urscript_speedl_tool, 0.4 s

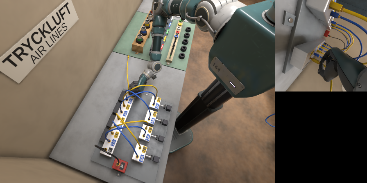R -50 715 397, -94 34 -10, 14 10 -99, 0, tips 17 42 107, 19 56 107, 6 45 63, -10 44 56, -22 42 51. Base. Camera 821, 1 88 48, 100 -2 0

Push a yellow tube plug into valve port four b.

speedl(in_tool([0.031, 0.002, 0.010, 0.00, 0.00, 0.00]), a=5)
rq_move(255)
set_thumb([0.003, 0.005, -0.008])
set_index([0.003, -0.005, -0.008])
set_middle([0.000, 0.000, 0.000])
set_ring([0.000, 0.000, 0.000])
set_little([0.000, 0.000, 0.000])
set_base([0.000, 0.000, 0.000])
